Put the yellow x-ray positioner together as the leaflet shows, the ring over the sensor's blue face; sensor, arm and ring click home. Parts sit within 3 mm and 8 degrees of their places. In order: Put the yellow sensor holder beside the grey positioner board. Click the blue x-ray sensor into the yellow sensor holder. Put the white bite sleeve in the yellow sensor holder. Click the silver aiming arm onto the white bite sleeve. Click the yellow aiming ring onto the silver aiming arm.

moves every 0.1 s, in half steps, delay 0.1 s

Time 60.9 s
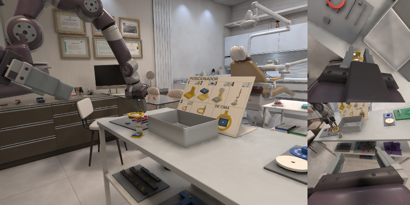C511 R453510341554550567577503436094e405414308 L483552481517593533590499457034e440441441

L496458498
L495432496
L490414492
L468418477
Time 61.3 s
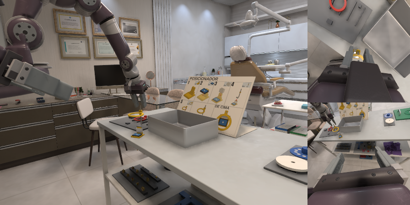C511 R453510341554550567577503436094e405414308 L483541481517593533590499457034e437429439

Re498500501 L448434464e455432471
L448456464
L459476471
L476492484
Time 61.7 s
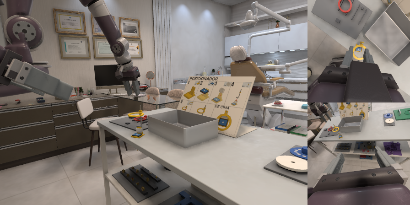C511 R452510341554550567577503436094e405414308 L473529474517593534590499456034e428419433

hold
hold
hold
hold
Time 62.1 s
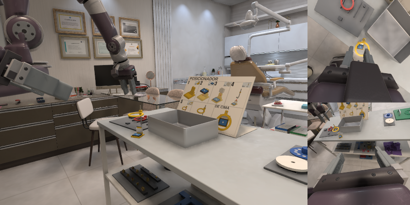C511 R453510341554550567577503436094e405414308 L472529473517593533590499457034e427418433

hold
hold
hold
hold
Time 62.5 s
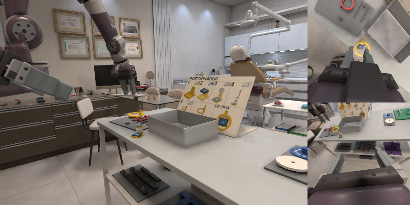C511 R452510341554550567577503436094e405414308 L472529473517593533590499457034e427418433

hold
hold
hold
hold
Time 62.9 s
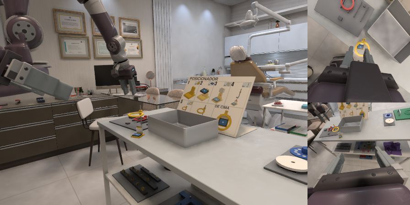C511 R453510341554550567577503436094e405414308 L472529473517593533590499457034e427418433

hold
hold
hold
hold
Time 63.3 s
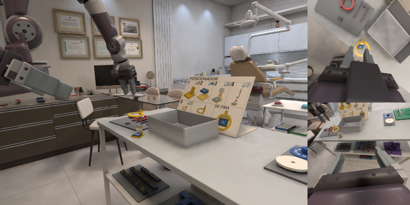C511 R453510341554550567577503436094e405414308 L472529473517593533590499457034e427418433

done
